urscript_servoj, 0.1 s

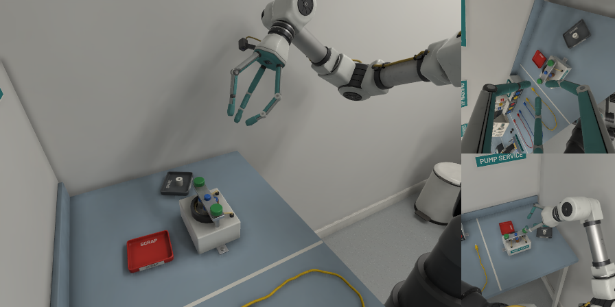R joints 47 41 -27 110 -94 87 -5, 505 -45 277, 20 67 -72, -52 -55 -65, 37, tips 0 -25 200, 22 13 199, -22 13 199. Torso joints 443. Base. Camera 296 476 550, 34 -76 -56, -91 -41 0
servoj([0.8238, 0.7194, -0.4672, 1.9140, -1.6340, 1.5238, -0.0792])
rq_move(201)
set_thumb([0.000, -0.025, 0.200])
set_index([0.022, 0.013, 0.199])
set_middle([-0.022, 0.013, 0.199])
set_torso([0.443])
set_base([0.000, 0.000, 0.0000])

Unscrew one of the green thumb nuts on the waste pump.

servoj([0.8937, 0.6735, -0.5278, 1.8636, -1.6714, 1.5857, 0.1386])
rq_move(200)
set_index([0.022, 0.013, 0.200])
set_middle([-0.022, 0.013, 0.200])
